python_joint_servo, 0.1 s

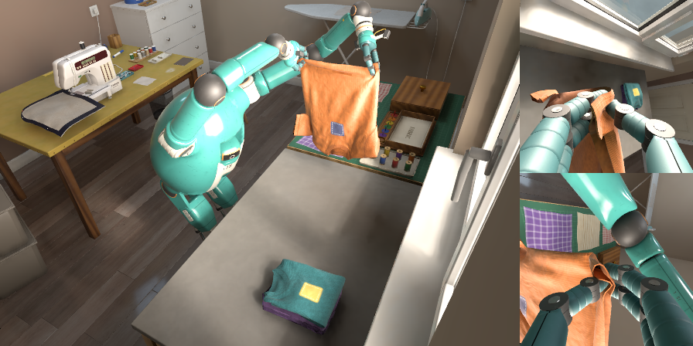R joints 165 43 -89 91 -32 37 164, 352 233 495, 3 84 -53, -10 53 84, 0, tips 0 -5 146, 12 4 148, -12 3 147. L joints 127 71 -46 63 -71 91 -55, 621 235 497, 46 -59 -66, -14 -79 60, 0, tips 0 7 146, 12 -5 148, -12 -3 147. Torso joints 390. Base. Camera 936 -1036 1066, -42 66 -62, 86 50 -5
right.servo_j([2.879, 0.755, -1.559, 1.593, -0.554, 0.638, 2.856])
right.gripper.move(0.000)
right.move_thumb(0.000, -0.005, 0.146)
right.move_index(0.012, 0.004, 0.148)
right.move_middle(-0.012, 0.003, 0.147)
left.servo_j([2.216, 1.247, -0.805, 1.092, -1.241, 1.586, -0.964])
left.gripper.move(0.000)
left.move_thumb(0.000, 0.007, 0.146)
left.move_index(0.012, -0.005, 0.148)
left.move_middle(-0.012, -0.003, 0.147)
torso.move(0.390)
base.move(0.000, 0.000, 0.000)

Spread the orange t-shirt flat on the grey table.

right.servo_j([2.857, 0.759, -1.571, 1.635, -0.555, 0.598, 2.862])
right.move_thumb(0.000, 0.018, 0.132)
right.move_index(0.012, -0.017, 0.136)
right.move_middle(-0.012, -0.014, 0.137)
left.servo_j([2.159, 1.271, -0.792, 1.144, -1.221, 1.555, -0.968])
left.move_thumb(0.000, -0.017, 0.132)
left.move_index(0.012, 0.016, 0.137)
left.move_middle(-0.012, 0.016, 0.137)
